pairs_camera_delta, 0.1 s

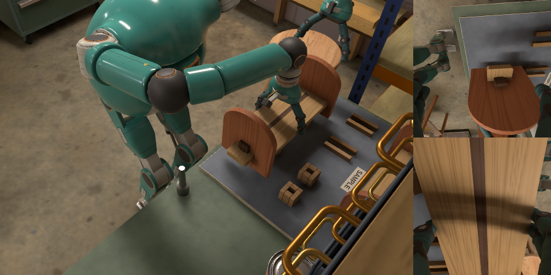R 206 -57 1099, 5 59 80, -73 -53 43, 122, tips 0 -70 146, 12 69 147, -12 69 147. L 335 -268 1159, -23 79 57, 65 56 -51, 126, tips 0 82 141, 12 -81 143, -12 -81 143. Base. Camera 1767, 2 -65 -76

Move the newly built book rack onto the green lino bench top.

R: position x=-17 y=+30 z=-39 rotation rx=-0.1 ry=+0.3 rz=+0.5 grip=-15 thumb thumb_x=+0 thumb_y=+36 thumb_z=+4 index index_x=+0 index_y=-31 index_z=+4 middle middle_x=+0 middle_y=-29 middle_z=+4 | L: position x=+0 y=+0 z=+0 thumb thumb_x=+0 thumb_y=+0 thumb_z=+1 index index_x=+0 index_y=+0 index_z=+0 middle middle_x=+0 middle_y=+0 middle_z=+0 | base forward=+0 left=+0 turn_left=+0.0
